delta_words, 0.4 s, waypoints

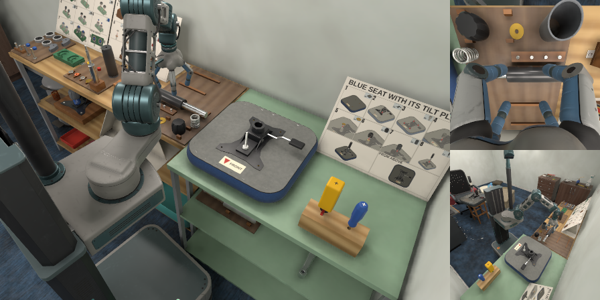R -199 799 1147, 0 100 0, -18 0 98, 96, tips 0 -58 157, 58 0 158, 0 58 158, -58 0 157. Base. Camera 921, 2 72 69, 100 -2 0

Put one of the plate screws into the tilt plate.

R right 1 down 85 near 1 ccw 1 open 1t500500500i500500500m500500500r500500500 B500500500
